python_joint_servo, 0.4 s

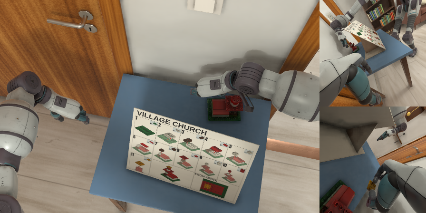R joints 110 56 -83 107 79 -47 -32, 775 -174 116, 37 -11 -92, 24 97 -2, 13, tips 25 34 134, 26 79 136, 9 56 78. L joints 124 45 -104 63 134 -84 -103, 810 339 95, 0 0 -100, 40 92 0, 50, tips 21 -10 153, 21 -106 155, 9 -54 93. Torso joints 332. Base. Camera 227 138 1449, 37 -8 -93, -28 -96 -2
right.servo_j([1.928, 0.976, -1.457, 1.875, 1.380, -0.813, -0.554])
right.gripper.move(0.013)
right.move_thumb(0.025, 0.034, 0.134)
right.move_index(0.026, 0.079, 0.136)
right.move_middle(0.009, 0.056, 0.078)
left.servo_j([2.162, 0.791, -1.820, 1.097, 2.333, -1.465, -1.801])
left.gripper.move(0.050)
left.move_thumb(0.021, -0.010, 0.153)
left.move_index(0.021, -0.106, 0.155)
left.move_middle(0.009, -0.054, 0.093)
torso.move(0.332)
base.move(0.000, 0.000, 0.000)

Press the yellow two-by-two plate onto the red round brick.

right.servo_j([1.929, 1.160, -1.445, 1.985, 1.445, -0.814, -0.595])
right.gripper.move(0.000)
right.move_thumb(0.026, 0.049, 0.127)
right.move_index(0.029, 0.064, 0.128)
right.move_middle(0.009, 0.055, 0.078)
left.servo_j([2.160, 0.790, -1.821, 1.094, 2.333, -1.465, -1.802])
left.move_thumb(0.021, -0.009, 0.153)
left.move_index(0.022, -0.106, 0.154)
left.move_middle(0.009, -0.054, 0.092)
